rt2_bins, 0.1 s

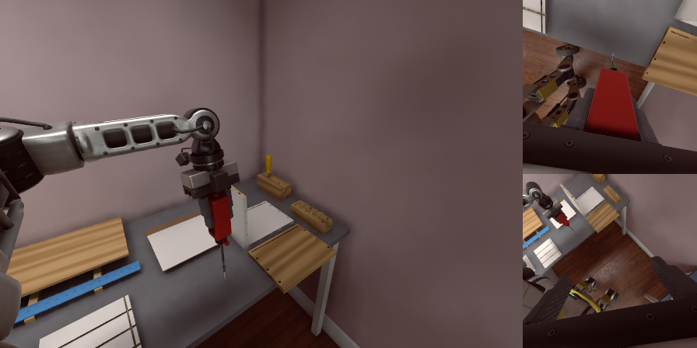R 261 -173 1538, 43 37 -83, 65 -76 0, 110. L 418 341 1058, -5 -16 -99, 96 -29 0, 42. Base. Head 31 27. Camera 117 47 1370, 77 46 -45, 52 -86 0

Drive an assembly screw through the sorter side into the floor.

0 128 128 128 128 128 128 0 128 128 128 128 128 128 182 142 128 137 128 128
